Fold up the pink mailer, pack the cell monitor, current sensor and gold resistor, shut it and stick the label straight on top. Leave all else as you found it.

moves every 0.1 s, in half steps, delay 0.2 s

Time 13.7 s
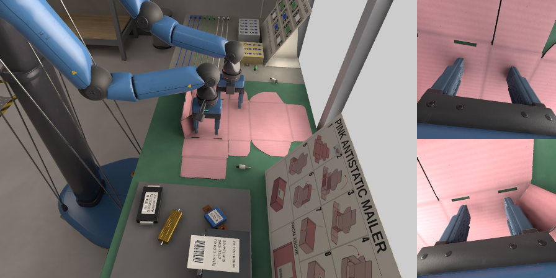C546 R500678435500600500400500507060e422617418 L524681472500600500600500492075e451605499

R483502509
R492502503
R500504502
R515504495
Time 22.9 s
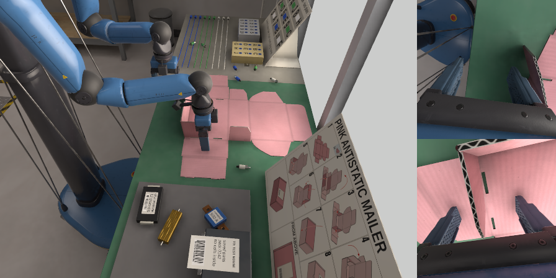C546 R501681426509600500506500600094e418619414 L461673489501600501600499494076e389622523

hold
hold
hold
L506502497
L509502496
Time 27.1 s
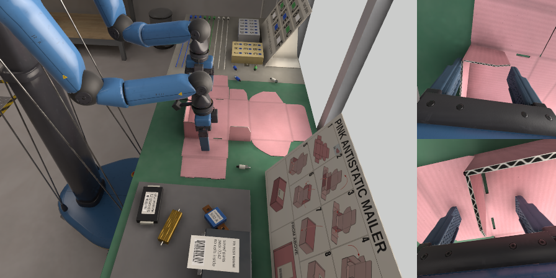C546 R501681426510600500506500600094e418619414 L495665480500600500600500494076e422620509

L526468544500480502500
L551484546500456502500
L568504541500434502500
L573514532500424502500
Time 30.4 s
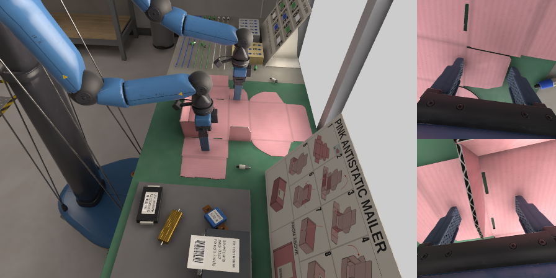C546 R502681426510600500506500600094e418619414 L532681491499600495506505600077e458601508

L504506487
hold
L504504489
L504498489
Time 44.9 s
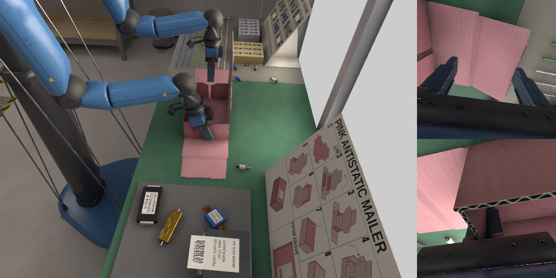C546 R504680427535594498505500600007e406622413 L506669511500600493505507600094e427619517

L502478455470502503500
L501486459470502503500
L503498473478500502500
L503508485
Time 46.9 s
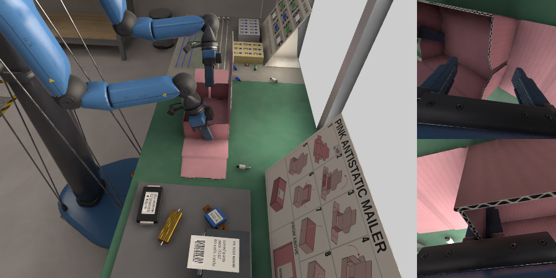C546 R504680427535594498505500600007e406622413 L504668482503580440509559580094e423620518

L504484511498500498500
L507470525497500496500
L506454548495500497500
L508448566495500497500
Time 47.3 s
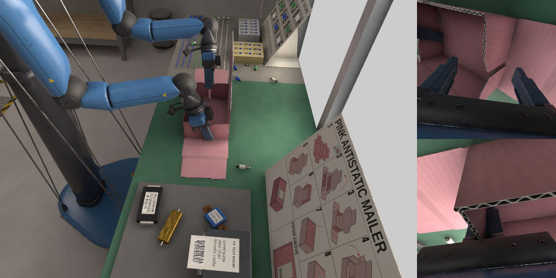C546 R504680427535594498505500600007e406622413 L504666484504579439510561579094e422620518

L509482563497500496500
L509520549498500498500
L509536541498500498500
L509540537498500498500
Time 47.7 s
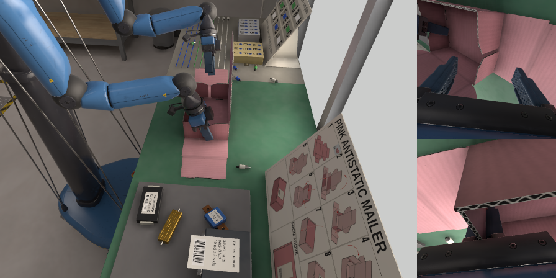C546 R504680427535594498505500600007e406622413 L505660496507577437512562577094e423620522

L506548513
L504550487
L504534477500500500500
L504514477498500500500
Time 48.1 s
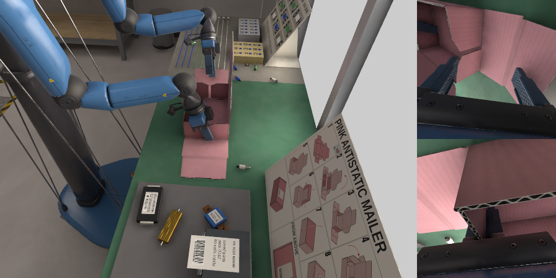C546 R504680427535594498505500600007e406622413 L505669501507576435513564576094e424620523

L502502479
L503494481
L505480483498500498500
L503466483497500496500
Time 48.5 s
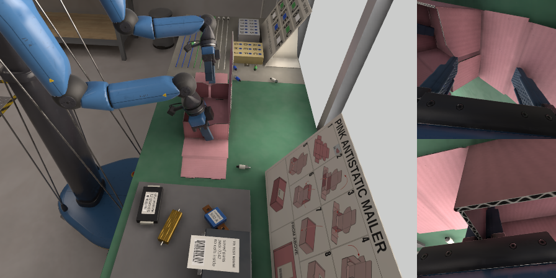C546 R504680427535594498505500600007e406622413 L505671497507576435513564576094e423620522

L504458475499500496500
L504454465499500494500
L502456457499502492500
L502464453499502494500
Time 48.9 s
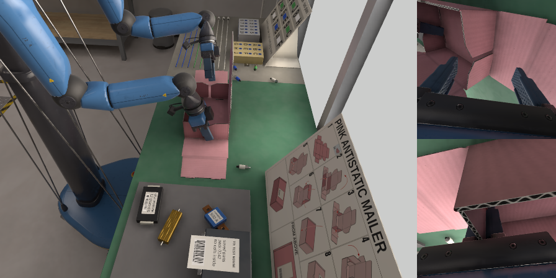C546 R504680427535594498505500600007e406622413 L505662492510575434515564575094e420621520

L504474453499500494500
L504484457
L504492467499500496500
L504496477
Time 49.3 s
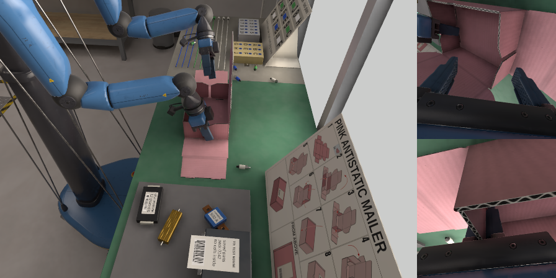C546 R504680427535594498505500600007e406622413 L504655482514574434519563575094e418621518

L504500487
hold
hold
hold
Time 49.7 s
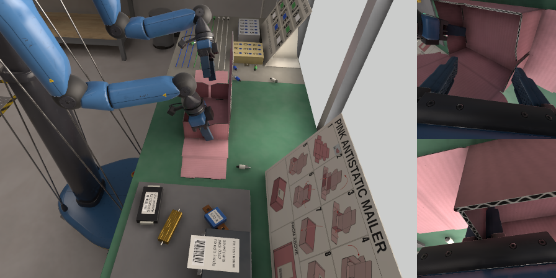C546 R504680427535594498505500600007e406622413 L504653477515574434520563575094e417621517

hold
L506514523513498504500
L509526551526496508500
L511532571535496512500
L508538582541496513500
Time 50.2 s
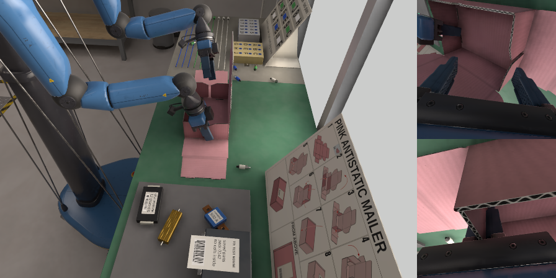C546 R504680427535594498505500600007e406622413 L505656483514580441517556581094e418621518

L510538588545496514500
L510538590545494514500
L510536590545494514500
L507538584543496513500
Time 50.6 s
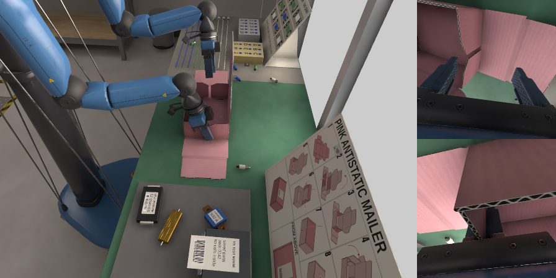C546 R504680427535594498505500600007e406622413 L506664502507595470510529595094e423620518

L507540562534496510500
L506546535521498506500
L504544513511500504500
L504536499504500501500
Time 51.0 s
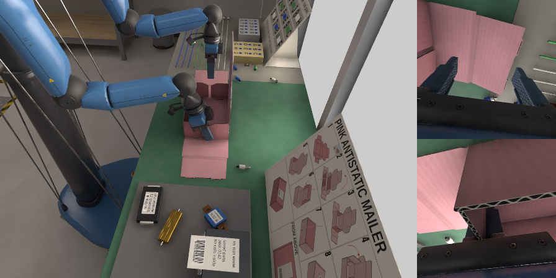C546 R504680427535594498505500600007e406622413 L506672516500600494506506600094e427619518

L504522487
L502508479
L504496479
L505490483
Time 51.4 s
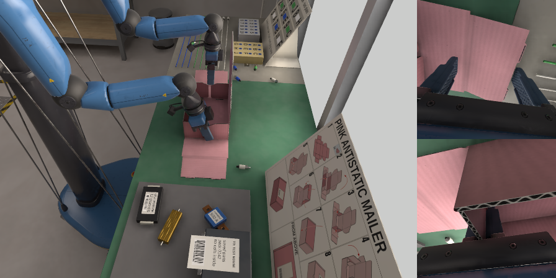C546 R504680427535594498505500600007e406622413 L506677514500600496506504600094e427619517

L504480477490500502500
L503468471480500502500
L502460465476502502500
L502456463476502502500
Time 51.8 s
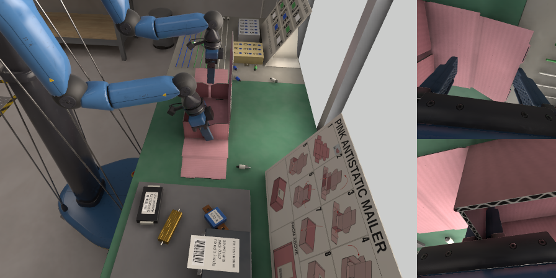C546 R504680427535594498505500600007e406622413 L506671510500600491505509599094e427619517

L504460463474500503500
L504468463474500503500
L504482477482500501500
hold
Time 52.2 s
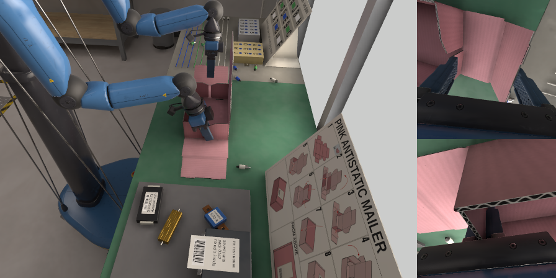C546 R504680427535594498505500600007e406622413 L505662502498596473506527596094e428618518

hold
hold
L503482481494500501500
L504460463490500502500
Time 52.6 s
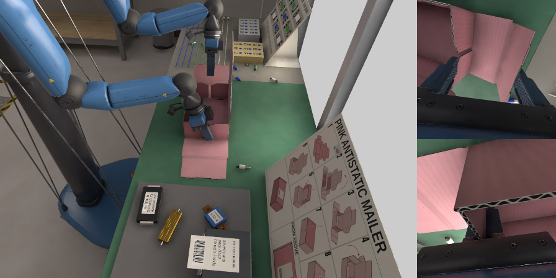C546 R504680427535594498505500600007e406622413 L505661501498595470505530595094e428618518

L502452457488500502500
L502454455488500502500
L502462441484500503500
L502476431482500501500
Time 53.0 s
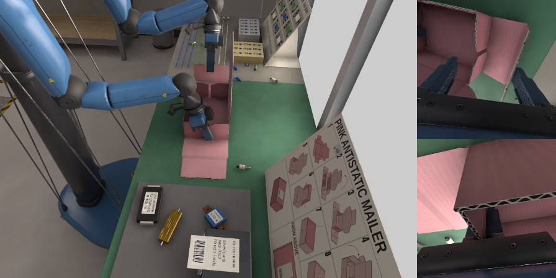C546 R504680427535594499505500600007e406622413 L505651493498592462505538592094e430618517

L503518451479502498500
L505562481477500494500
L506588499478500492500
L505594503481500493500
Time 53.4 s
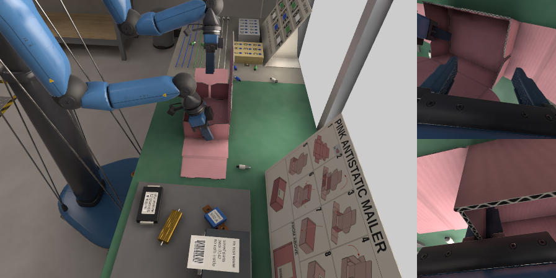C546 R504680427535594498505500600007e406622413 L504654482499586448506552585094e427619516

L504574499487500494500
L504548497493500495500
hold
L504502501500498498500
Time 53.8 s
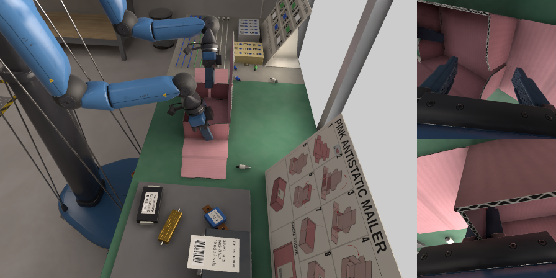C546 R504680427535594498505500600007e406622413 L504669482502580439510560579094e424620518

L506484511498500498500
L506468523497500496500
L508452547495500497500
L508450566495500497500
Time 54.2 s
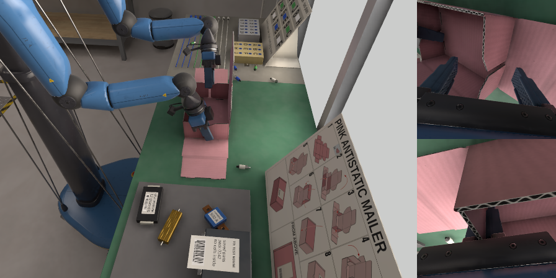C546 R504680427535594498505500600007e406622413 L504665484505579438511561579094e423620518

L509482563497502496500
L509520549498502498500
L509536541498500500500
L508540535498500498500
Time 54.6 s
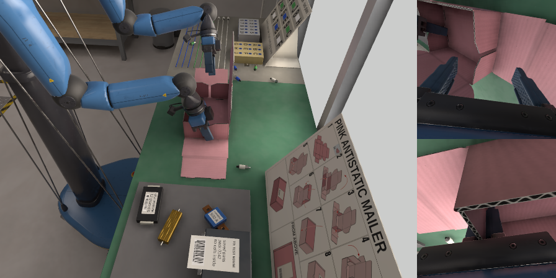C546 R504680427535594498505500600007e406622413 L505661497506577436513563577094e423620522

L506546513
L504550487
L504534477500500500500
L502514477498500500500
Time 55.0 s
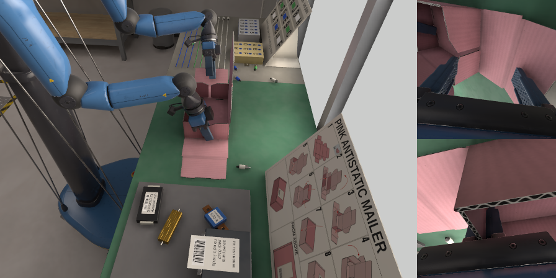C546 R504680427535594498505500600007e406622413 L506670500507576435514564576094e424619523

L502504479
L502496479
L503480481498500500500
L505464483497500496500
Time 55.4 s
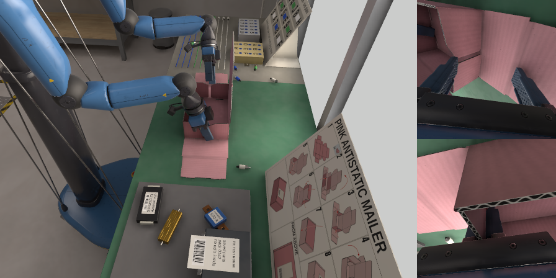C546 R504680427535594498505500600007e406622413 L505671496507575435514564575094e423620522

L504456475497500494500
L502454465499500494500
L502458457499500494500
L504466453499500494500
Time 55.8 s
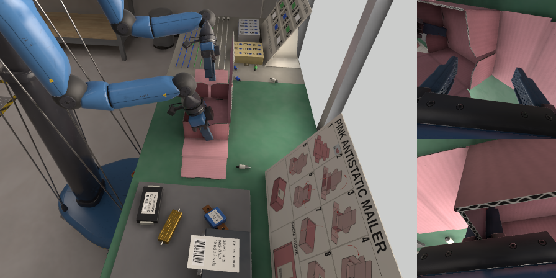C546 R504680427535594498505500600007e406622413 L505661491510574434516564575094e420620520

L504474453499500494500
L502482457499500494500
L504490467
L504498475500500498500
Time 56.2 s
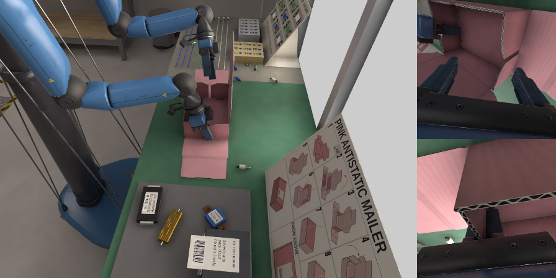C546 R504680427535594498505500600007e406622413 L504655481514574434520564575094e418621518

L506500487
hold
hold
hold
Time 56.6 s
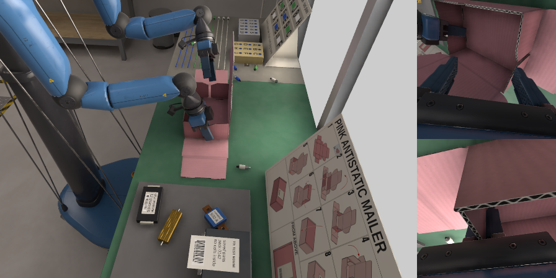C546 R504680427535594498505500600007e406622413 L504654477515573434520563575094e417621517

hold
L506506546501500504500
L508510592499500506500
L509512608499500508500
L509512608501500508500
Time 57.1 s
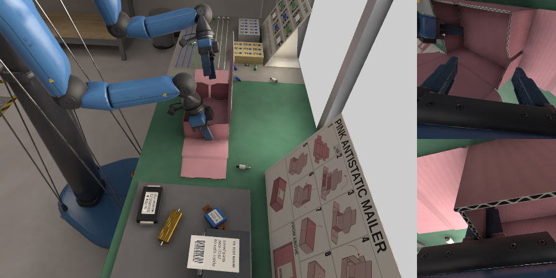C546 R504680427535594498505500600007e406622413 L505654487513573433519564574094e419621519

L511518606501500508500
L510526602501500506500
L509536586501500506500
L508544566501500506500
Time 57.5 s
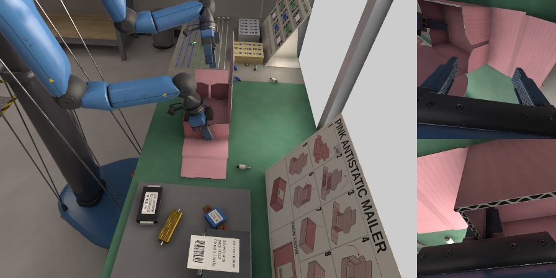C546 R504680427535594498505500600007e406622413 L506658510510574433516565574094e425619526

L507552525503500506500
L504554487503500504500
L504536453
L500514433
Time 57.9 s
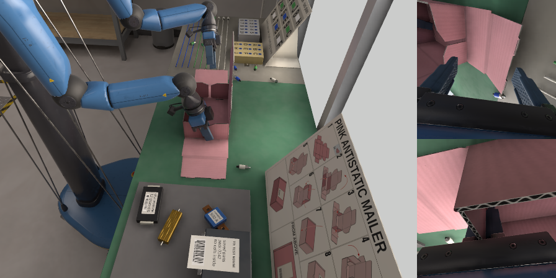C546 R504680427535594498505500600007e406622413 L506668517507574433514565574094e428618528

L500502429
L498498431
L503488447
L505470471
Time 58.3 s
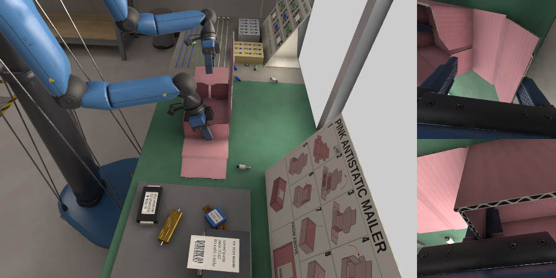C546 R504680427535594498505500600007e406622413 L505669503507575435513564575094e424619523

L504462477
L501460473498502502500
L503458469
L502458465
